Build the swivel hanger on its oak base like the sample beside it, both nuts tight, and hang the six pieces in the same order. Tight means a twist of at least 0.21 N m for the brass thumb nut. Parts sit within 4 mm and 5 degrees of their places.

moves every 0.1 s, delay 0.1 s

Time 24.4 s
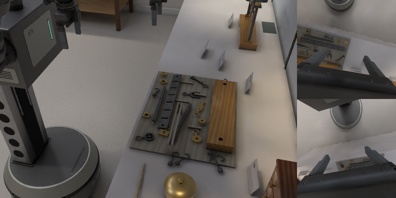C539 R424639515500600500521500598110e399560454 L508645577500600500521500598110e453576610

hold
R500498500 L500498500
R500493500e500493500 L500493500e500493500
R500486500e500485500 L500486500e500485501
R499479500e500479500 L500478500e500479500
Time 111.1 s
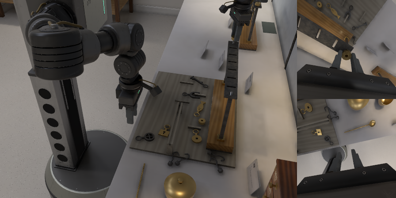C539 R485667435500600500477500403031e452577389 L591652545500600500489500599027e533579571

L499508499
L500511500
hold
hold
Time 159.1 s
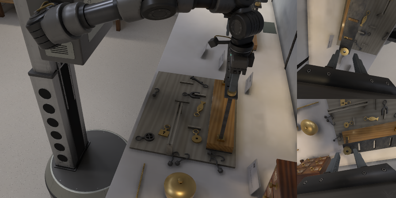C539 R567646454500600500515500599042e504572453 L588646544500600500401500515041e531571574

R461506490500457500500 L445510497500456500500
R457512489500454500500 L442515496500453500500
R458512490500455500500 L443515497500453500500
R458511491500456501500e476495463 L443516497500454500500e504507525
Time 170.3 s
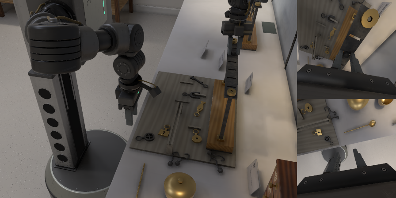C539 R485667435500600500477500403042e451574390 L585656520502598481600498498024e534582572

L498476503500502499500
L493474512500506498500
L485483523501512497500e502477539
L478499538502518496500e505482558
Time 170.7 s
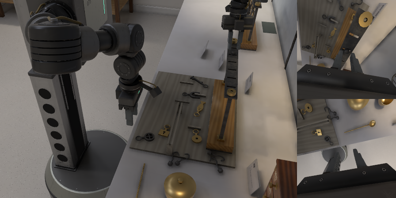C539 R485667434500600500477500403042e451574390 L584649522502598481600497495024e533577575

L473512549502523495500e505489569
L470521553502526495500e502497570
L469522553502527495500e498500564
L471526552503528496500e496504556
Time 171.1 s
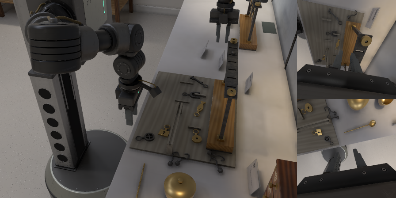C539 R485667435500600500477500403042e451574390 L574652539504598483593490466024e535572601

L476531549503528496500e496509549
L489541541503527496500e500517533
L504551531503525496500e504524518
L519556517502520497500e510532498
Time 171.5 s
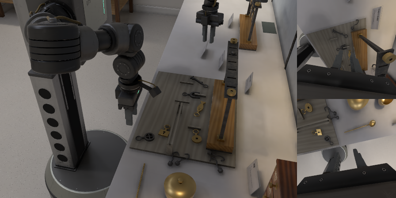C539 R485667435500600500477500403042e451574390 L565664559504599485573486433024e534575620

L528557507502516497500e512534486
L532556501502514497500e513539479
L533555498502513497500e512545476
L531554497501512497500
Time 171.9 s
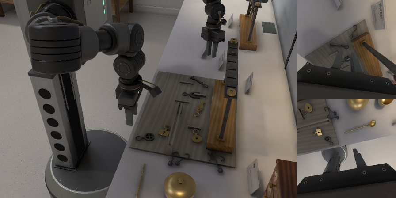C539 R485667435500600500477500403042e451574390 L575687563505599487553486416024e538589617

L527553497501510498500
L518542497501506498500e503538480
L509528496e501528488
L502514498500500499500
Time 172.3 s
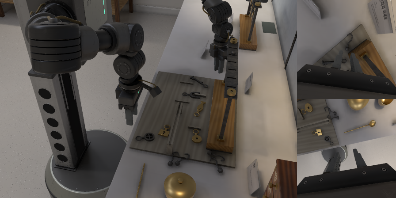C539 R486667435500600500477500403042e451574390 L585707562505599488541487410024e541606607

hold
hold
L500500499
hold
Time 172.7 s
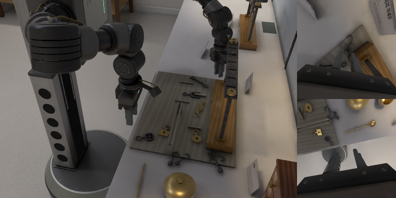C539 R485667435500600500477500403042e451574390 L586711562506599488540486409024e541610606

hold
hold
L500507499
L501515497500499500500
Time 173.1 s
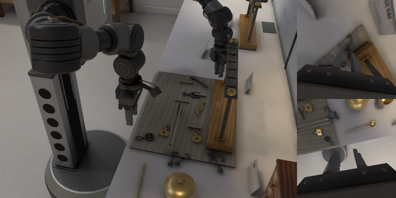C539 R485667435500600500477500403042e451574390 L586711562506599488540486410024e541610605

L501520496
L501519497
L500515498
L500510498
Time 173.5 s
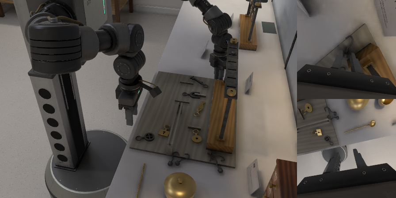C539 R485667435500600500477500403042e451574390 L586719560505599488541487410024e541615602

hold
hold
L501500501
L500500501500499500497
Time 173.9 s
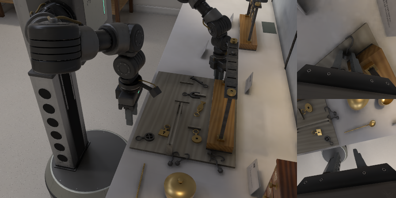C539 R485667435500600500477500403042e451574390 L586721560506599488541486410024e541618601

hold
L500500500
L500500500500500500497
hold
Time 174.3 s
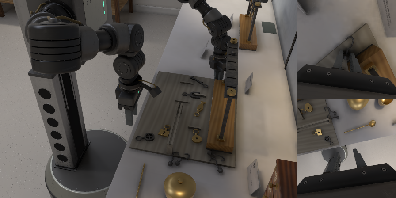C539 R485667435500600500477500403042e451574390 L586721560506599488542486410018e541618601

L500500500500500500497
hold
hold
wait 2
L499486504
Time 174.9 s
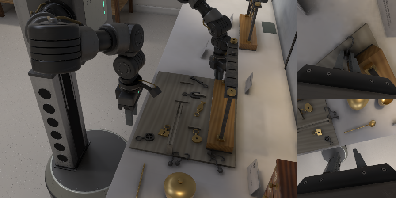C539 R485667435500600500477500403042e451574390 L586721560506599488542486410017e541618601

L495471507501500500500
L481459503501500501500
L463457495502499501500
L452457488503499502500
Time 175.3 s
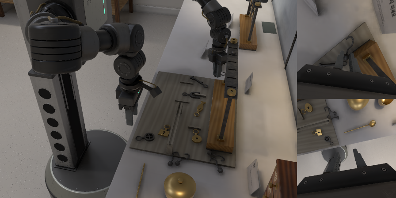C539 R486667435500600500477500403042e451574390 L582709561505599489542488410017e541610607

L448457484503499502500e498465508
L455454477503498502500e498464494
L467451471504498502500
L486449465504498503500
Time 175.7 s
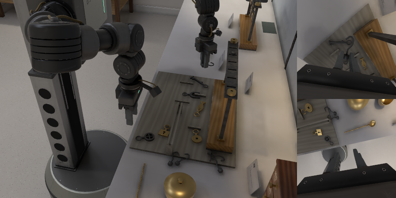C539 R485667435500600500477500403042e452574390 L563691554504600493545492411017e540596611

L506449461504498503500
L521450458504498503500
L528455460504498502500
L531463469
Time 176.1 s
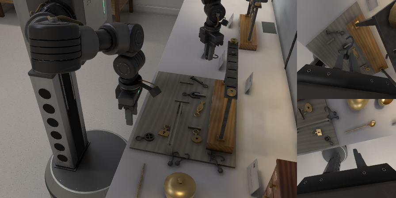C539 R485667435500600500477500403042e451574390 L566671539501600499547498412017e539584595

L530471480501499501500
L521475491
L511476497e490483485
L505476500500500499500e490478493
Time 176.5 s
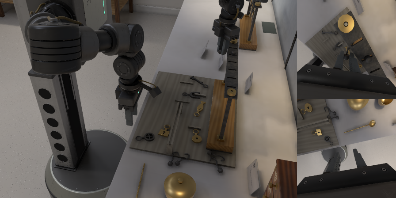C539 R485667434500600500477500403042e451574390 L576659531499600500548500412017e535579576

L504475500
L505475499
L507475498
L506474499500499500500
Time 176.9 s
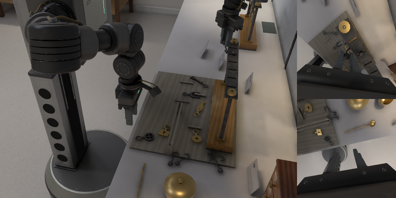C539 R485667435500600500477500403042e451574390 L578650531500600500548500412017e531572573

L503474500499495500500
L501483503496482500500e499489514
L500493505492468500500e507493533
L501498507489456502500e511498544
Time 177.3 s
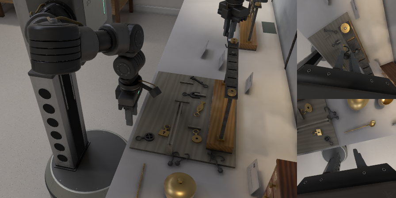C539 R485667434500600500477500403042e451574390 L579641531500600497561497421017e529568571

L502499508488451504500e512505547
L502499507487450506500e510506546
L501499506488453507500e509509543
L500500504491465506500e506510532
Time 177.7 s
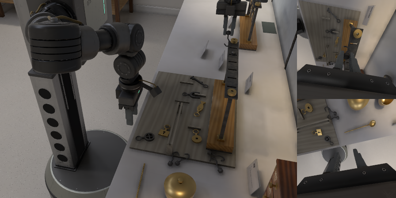C539 R486667435500600500477500403042e451574390 L580641534502598481597493477017e533568589

L500501502494479504500
L500501501497490502500
hold
hold
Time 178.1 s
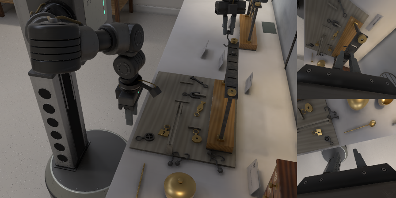C539 R485667435500600500477500403042e451574390 L580641535504597474600497504017e535571598

hold
hold
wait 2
L506500500506499501500e496493477
L512500500511498501500e492489455
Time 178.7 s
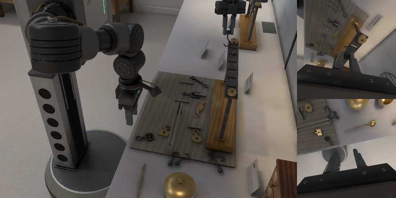C539 R485667435500600500477500403042e451574390 L580641535504597474600498504017e535571598

L516499497511498501500e491494445
L518499496509498500500e492504449
L515502497e495507464
L510505499
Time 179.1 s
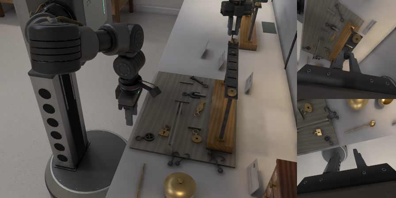C539 R485667434500600500477500403042e451574390 L586641534503599487600498507017e532570580

L504507501
L501508501
L500508500
L500508500
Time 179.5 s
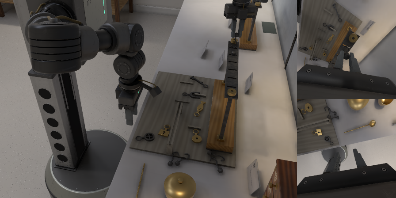C539 R485667435500600500477500403042e451574390 L588644534503599489600498507017e532572575

hold
hold
hold
hold
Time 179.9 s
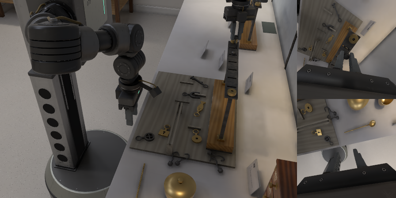C539 R485667435500600500477500403042e451574390 L588646534503599489600498507017e532573576

L500500500
hold
hold
L500507500
L500515500
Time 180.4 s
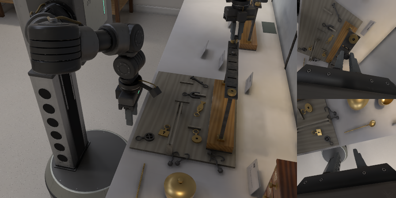C539 R485667435500600500477500403042e451574390 L589646534503599489600498507017e532573576

L499521500
L499520500
L499516500
L499511501
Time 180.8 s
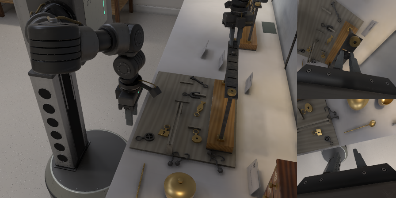C539 R485667435500600500477500403042e451574390 L588653534503599489600498507017e534577578

L499506501
L500502500500500500507
hold
hold
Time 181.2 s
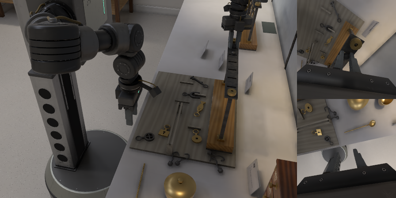C539 R485667435500600500477500403042e451574390 L588656534503599489600498507017e535579578

hold
hold
hold
R513506499500504500486 L499486501
R527514497500509499500 L497474503500502500500
